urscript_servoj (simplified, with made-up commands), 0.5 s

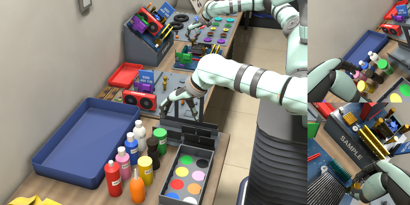R joints 65 89 -57 86 98 -54 33, 601 -462 64, -1 0 -100, 100 0 -1, 10, tips 12 28 104, 20 50 104, 5 52 105. L joints 70 128 -47 123 -90 66 -173, 424 406 234, -6 0 -100, -100 -1 6, 81, tips 13 10 103, 18 -89 104, 3 -90 105. Torso joints 159. Base. Camera 216 1151 841, 30 -76 -58, -94 -34 -4
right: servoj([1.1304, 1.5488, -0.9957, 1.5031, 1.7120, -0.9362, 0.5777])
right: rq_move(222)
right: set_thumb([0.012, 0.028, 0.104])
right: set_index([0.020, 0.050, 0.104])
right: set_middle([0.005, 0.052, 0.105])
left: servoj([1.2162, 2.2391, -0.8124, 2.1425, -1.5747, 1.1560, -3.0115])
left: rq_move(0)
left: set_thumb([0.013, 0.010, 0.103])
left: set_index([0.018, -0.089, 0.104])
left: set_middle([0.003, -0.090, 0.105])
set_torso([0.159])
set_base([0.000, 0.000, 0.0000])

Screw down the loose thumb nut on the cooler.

right: servoj([1.3469, 1.3624, -1.1427, 1.5105, 1.5137, -1.7539, 2.1570])
right: rq_move(255)
right: set_thumb([0.016, 0.042, 0.099])
right: set_index([0.019, 0.043, 0.102])
right: set_middle([0.005, 0.044, 0.102])
set_base([0.000, 0.000, -0.0005])
